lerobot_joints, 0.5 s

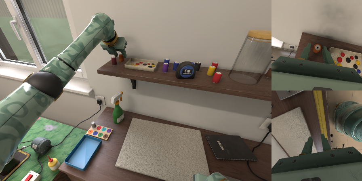R joints -2 -2 -26 131 108 150 48, 316 -119 935, 24 1 -97, -97 -1 -24, 29. L joints 86 28 -45 61 76 -98 -131, 713 305 1268, 67 0 -74, 1 -100 0, 40. Torso joints 420. Base. Head 18 34. Camera 125 28 1476, 79 26 -56, 31 -95 0
{"right_j1.pos": -2.2, "right_j2.pos": -1.9, "right_j3.pos": -25.7, "right_j4.pos": 131.5, "right_j5.pos": 107.9, "right_j6.pos": 150.0, "right_j7.pos": 47.5, "right_grip.pos": 26, "left_j1.pos": 86.1, "left_j2.pos": 28.5, "left_j3.pos": -44.6, "left_j4.pos": 61.1, "left_j5.pos": 75.8, "left_j6.pos": -97.8, "left_j7.pos": -131.5, "left_grip.pos": 36, "t1.pos": 419.9, "forward.pos": 0.0, "left.pos": 0.0, "turn_left.pos": 0.0, "pan.pos": 18.0, "tilt.pos": 34.1}

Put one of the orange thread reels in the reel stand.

{"right_j1.pos": -2.2, "right_j2.pos": -1.9, "right_j3.pos": -25.7, "right_j4.pos": 131.4, "right_j5.pos": 108.0, "right_j6.pos": 150.0, "right_j7.pos": 47.5, "right_grip.pos": 26, "left_j1.pos": 86.1, "left_j2.pos": 28.0, "left_j3.pos": -44.8, "left_j4.pos": 60.3, "left_j5.pos": 75.1, "left_j6.pos": -97.1, "left_j7.pos": -132.0, "left_grip.pos": 36, "t1.pos": 419.9, "forward.pos": 0.0, "left.pos": 0.0, "turn_left.pos": 0.0, "pan.pos": 18.0, "tilt.pos": 34.2}
